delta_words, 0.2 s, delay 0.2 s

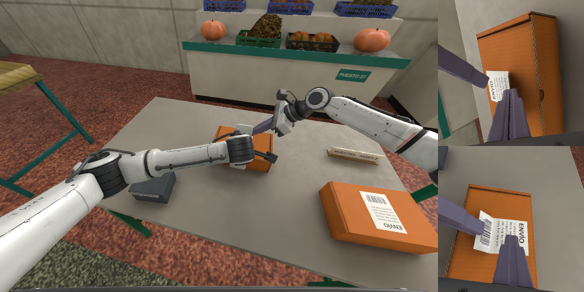R 136 431 466, -58 76 29, 32 -11 94, 0. L 92 446 412, 17 69 70, -16 72 -68, 0. Base. Head 0 48. Camera 555, 0 74 67, 100 0 0

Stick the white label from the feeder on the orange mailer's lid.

R left 11 down 6 away 3 tipaway 0 L left 1 down 6 tipnear 1 B500500500
